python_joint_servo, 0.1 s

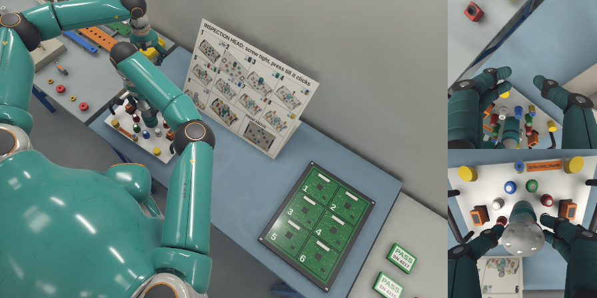R joints 102 -9 -67 53 84 -93 -11, 371 230 110, 0 0 -100, -3 100 0, 49, tips 0 -34 146, 12 32 147, -12 33 146. L joints 83 69 -76 80 -84 83 -17, 526 353 104, 1 0 -100, 70 -71 1, 30, tips 0 24 145, 12 -23 146, -12 -23 146. Torso joints 486. Base. Camera 99 -273 897, 36 24 -90, 60 -80 2
right.servo_j([1.776, -0.149, -1.166, 0.931, 1.458, -1.619, -0.184])
right.gripper.move(0.049)
right.move_thumb(0.000, -0.034, 0.146)
right.move_index(0.012, 0.032, 0.147)
right.move_middle(-0.012, 0.033, 0.146)
left.servo_j([1.457, 1.208, -1.335, 1.397, -1.460, 1.443, -0.300])
left.gripper.move(0.030)
left.move_thumb(0.000, 0.024, 0.145)
left.move_index(0.012, -0.023, 0.146)
left.move_middle(-0.012, -0.023, 0.146)
torso.move(0.486)
base.move(0.000, 0.000, 0.000)

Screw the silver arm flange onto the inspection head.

right.servo_j([1.782, -0.148, -1.172, 0.923, 1.467, -1.615, -0.696])
left.servo_j([1.456, 1.206, -1.336, 1.395, -1.460, 1.443, -0.301])
left.move_thumb(0.000, 0.023, 0.145)
left.move_middle(-0.012, -0.022, 0.146)
